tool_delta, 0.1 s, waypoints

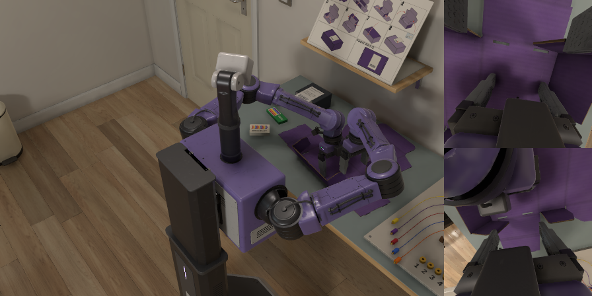R 409 1253 1317, -1 100 0, 88 1 47, 86. L 357 1328 1383, 10 98 -19, -89 0 -46, 93. Base. Camera 2125, -4 65 75, 100 6 0

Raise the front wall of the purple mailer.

R501525490499500501499 L497500511500500499501 B500500500
